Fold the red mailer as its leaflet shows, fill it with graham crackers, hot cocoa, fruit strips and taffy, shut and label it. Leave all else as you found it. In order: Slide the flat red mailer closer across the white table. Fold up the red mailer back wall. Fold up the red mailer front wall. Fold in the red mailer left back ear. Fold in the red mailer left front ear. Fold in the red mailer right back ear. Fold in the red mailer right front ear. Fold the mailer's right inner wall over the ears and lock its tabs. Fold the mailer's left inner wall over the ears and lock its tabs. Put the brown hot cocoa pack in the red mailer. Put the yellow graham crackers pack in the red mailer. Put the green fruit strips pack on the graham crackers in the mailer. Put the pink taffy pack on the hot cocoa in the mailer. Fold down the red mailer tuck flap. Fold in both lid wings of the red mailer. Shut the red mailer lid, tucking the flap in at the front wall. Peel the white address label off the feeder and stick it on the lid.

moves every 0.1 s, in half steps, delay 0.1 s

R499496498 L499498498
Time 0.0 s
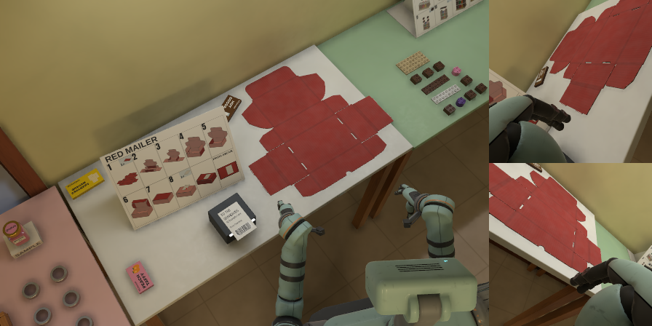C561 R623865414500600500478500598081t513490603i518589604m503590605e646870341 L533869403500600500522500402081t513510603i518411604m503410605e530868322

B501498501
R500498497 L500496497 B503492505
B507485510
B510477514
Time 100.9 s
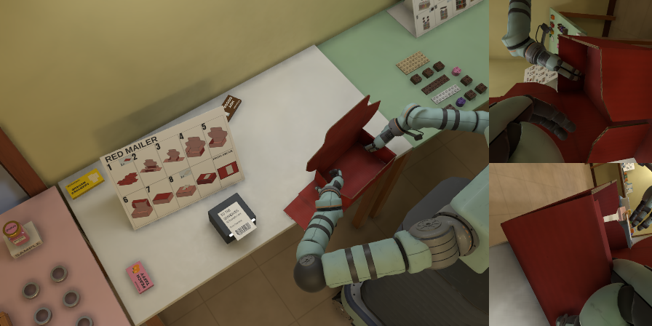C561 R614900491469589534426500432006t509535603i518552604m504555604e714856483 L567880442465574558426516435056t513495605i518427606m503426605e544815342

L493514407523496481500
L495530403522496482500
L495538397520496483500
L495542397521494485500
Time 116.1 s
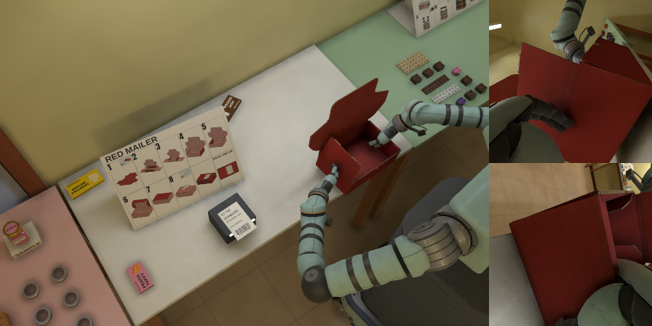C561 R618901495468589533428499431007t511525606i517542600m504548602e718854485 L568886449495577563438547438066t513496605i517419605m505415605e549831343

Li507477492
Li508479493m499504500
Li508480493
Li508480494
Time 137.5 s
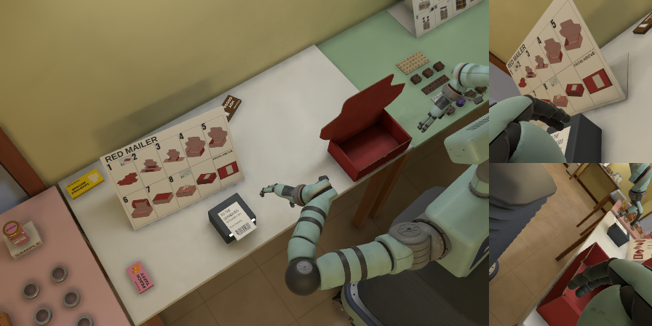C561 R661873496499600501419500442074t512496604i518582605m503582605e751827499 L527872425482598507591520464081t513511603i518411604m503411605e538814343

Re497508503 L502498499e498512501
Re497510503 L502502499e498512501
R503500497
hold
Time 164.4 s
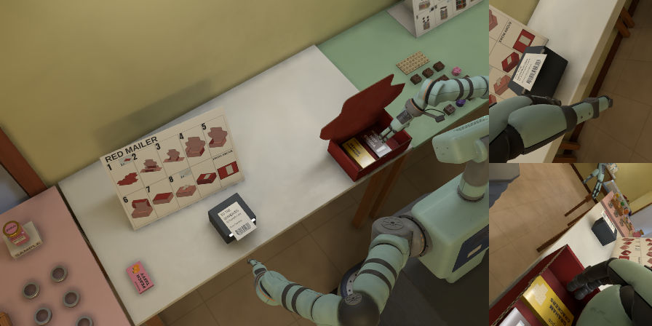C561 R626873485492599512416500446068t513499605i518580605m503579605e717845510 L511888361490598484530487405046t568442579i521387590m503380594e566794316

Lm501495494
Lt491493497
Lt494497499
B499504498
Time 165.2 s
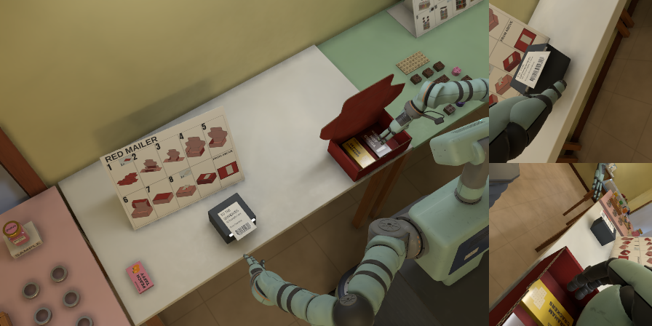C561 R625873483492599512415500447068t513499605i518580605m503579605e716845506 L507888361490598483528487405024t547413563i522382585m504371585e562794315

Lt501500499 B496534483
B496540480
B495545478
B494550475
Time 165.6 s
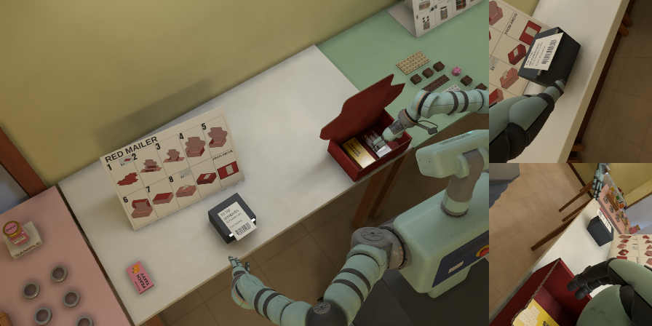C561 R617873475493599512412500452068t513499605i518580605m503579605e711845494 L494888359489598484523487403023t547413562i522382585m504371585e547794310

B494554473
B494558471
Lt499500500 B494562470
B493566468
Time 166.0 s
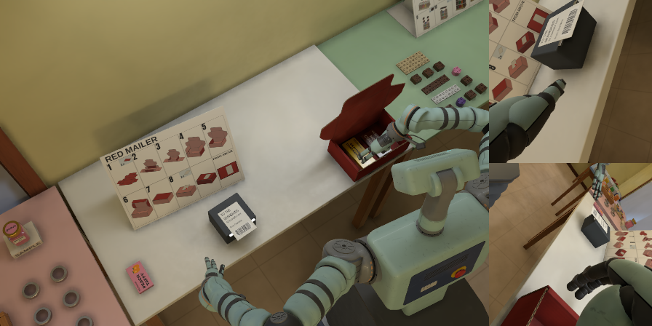C561 R606873463494599513409500459068t513499605i518580605m503579605e701845475 L473888358488598485515487402024t547413562i522382585m504371585e523794305

B493568467
B493569466
B493571465
B493572464
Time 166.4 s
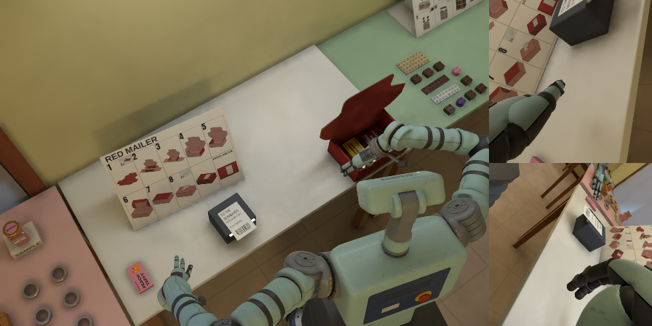C561 R590873450496599513405500469068t513499605i518580605m503579605e686845453 L447888359486598487504487401024t546413562i522382584m504371585e492794302

B493572464
B492572465
B492571465
Li500498497 B493570465
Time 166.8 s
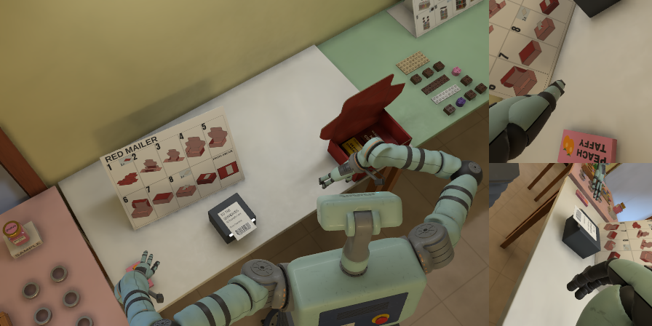C561 R572873438497599514402500480068t513499605i518580605m503579605e668845430 L420888363485598488494487401024t546413562i522382584m504371585e459794301

B494568466
B493566468
B493562470
B494559471
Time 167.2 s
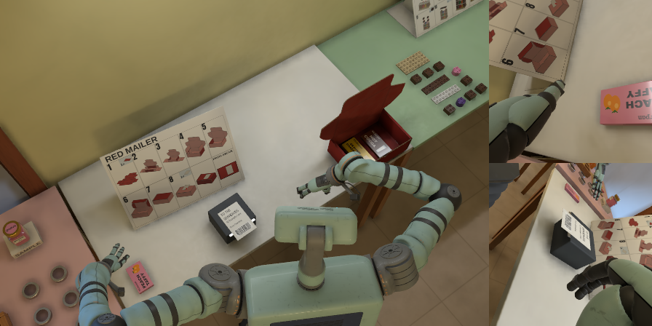C561 R554873429499599514401500490068t513499605i518580605m503579605e649845411 L395889370484598490483487402024t546413562i522382584m504371585e427794304

B494555472
B494550475
B495546478
B496541480
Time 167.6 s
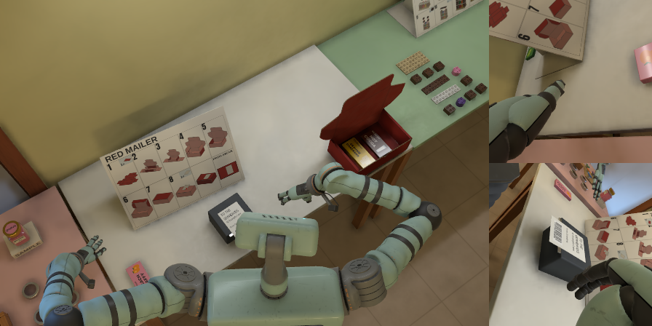C561 R539873422500599514400500498068t513499605i518580605m503579605e632845396 L376889377483598491476487404024t546413562i522382584m504371585e402794309

B496536482
B496530485
B497524488
B498517491
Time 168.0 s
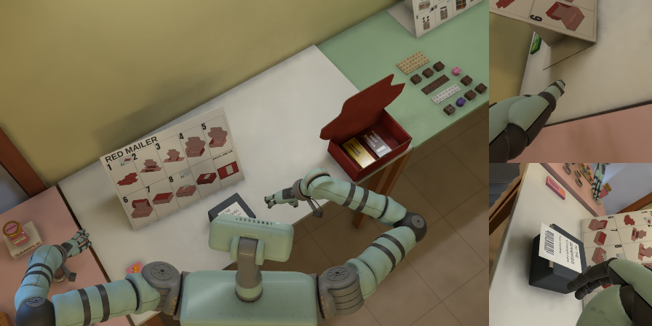C561 R529873419501599514400500503068t513499605i518580605m503579605e620845388 L364889382483598492471487405024t546413562i522382584m504371585e385794314

B499511495
B500505498
hold
hold
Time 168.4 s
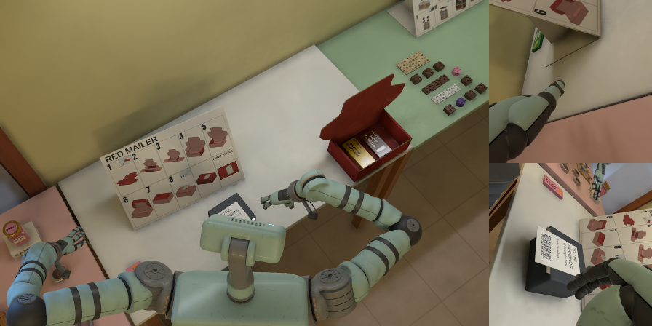C561 R527873419501599514400500504068t513499605i518580605m503579605e616845385 L361889384483598492469487406024t546413562i522382584m504371585e380794315

hold
hold
hold
hold
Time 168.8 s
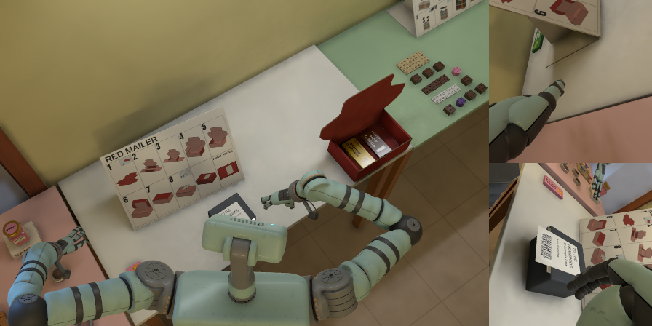C561 R527873419501599514400500504068t513499605i518580605m503579605e616845386 L361888384482598492469487406024t546413562i522382584m504371585e380794315

hold
L490492535495494509500
L479490572491488518500
L479494588491486520500i501497497
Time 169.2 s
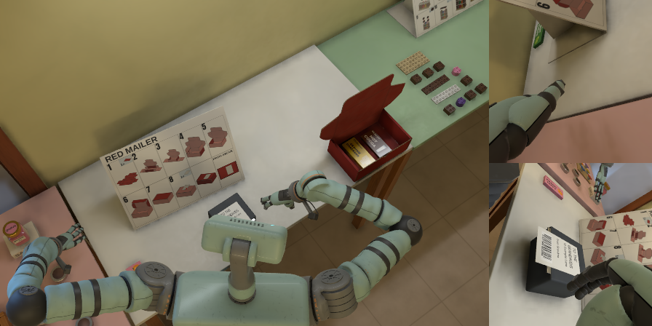C561 R527873418501599514400500504068t513499605i518580605m503579605e616845386 L359887389478597489473483405024t546413562i522381584m504371585e379792320

L482494588491486520500
L488496583496492517500
L494498578499502511500i500499498
L499502568502512506500i500500499
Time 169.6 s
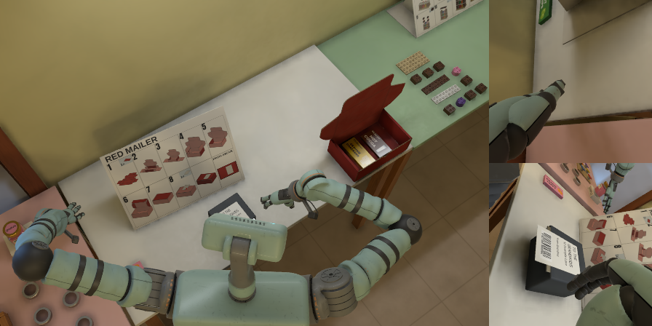C561 R527873419501599514400500504068t513499605i518580605m503579605e616845386 L355888408467593481483475405025t546413562i523379581m504371585e379787344

L503506563507522502500i500501500
L509510560510528497500
L512512561510532494500
L513512559510532494500
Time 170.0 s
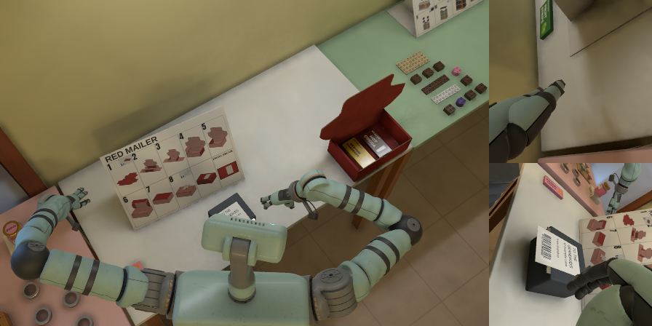C561 R527873419501599514400500504068t513499605i518580605m503579605e616845386 L356890422465593491467479408025t546413562i523380581m504371585e373797348

L513512559512532495500i500500501
L513512557512532495500
L513512557510532494500
L512512558510530494500
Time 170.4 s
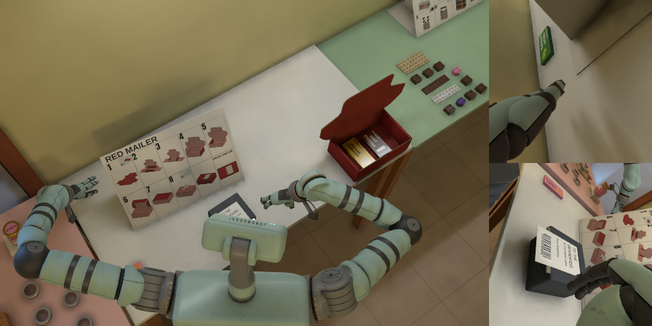C561 R527873419501599514400500504068t513499605i518580605m503579605e616845386 L359894436470595506444487418025t546413562i523380582m504371585e369810353

L512514558510530494500
L513514559512530495500i500500499
L512512555510528497500
L508504532506518498500
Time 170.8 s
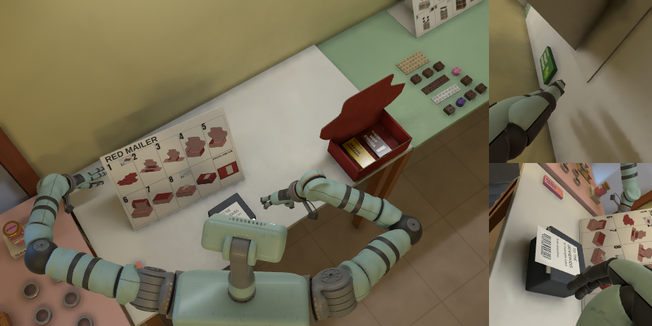C561 R527873419501599514400500504068t513499605i518580605m503579605e616845386 L362898450477595519426496433024t546413562i523380582m504371585e367826360

L504498507
hold
Li500500501
hold
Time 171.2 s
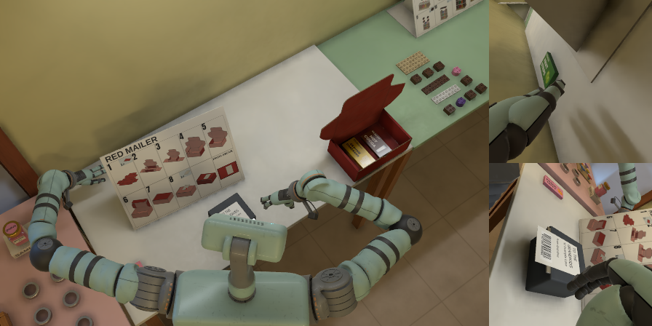C561 R527873419501599514400500504068t513499605i518580605m503579605e616845386 L362898453479595522423498437025t546413562i523380581m504371585e368831364

hold
L521500522501506502500
L540504542501512502500
L547508550501512502500i500500499
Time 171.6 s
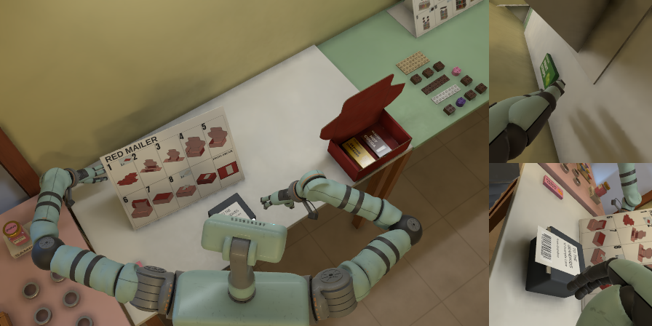C561 R527873419501599514400500504068t513499605i518580605m503579605e616845386 L365899456479595523421498439025t546413562i523380582m504371585e369832365

L547506550503512503500
L547506547503512503500
L546506545503512503500
L541506536503510500500
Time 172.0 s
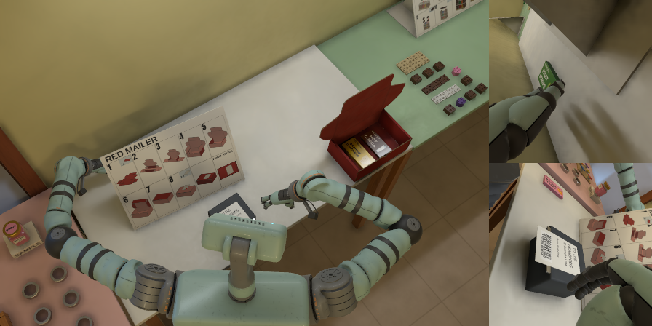C561 R527873419501599514400500504068t513499605i518580605m503579605e616845386 L375901468480595525416497447025t546413562i523380581m504371585e373839375

L536506530503506500500i500500501e524512535
L529508523501504502500
L524510516
L517512512
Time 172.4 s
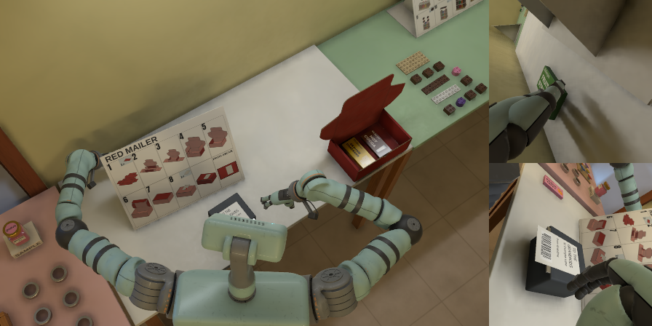C561 R527873419501599514400500504068t513499605i518580605m503579605e616845386 L382904474481594527413497451025t546413562i523380582m504371585e378842383

L512512508
L508508504i500500499
L500502497
L488498489i501501501m500499500
